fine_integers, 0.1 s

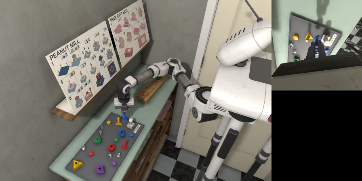R 673 60 105, 3 -5 -100, -85 -52 0, 11. Base. Camera 233 817 1015, 34 -69 -64, -90 -44 1
67332,6007,10508,27181,-15192,700,1072,0,0,0

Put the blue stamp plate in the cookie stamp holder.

65924,656,11108,27383,-14838,706,0,2,-7,0
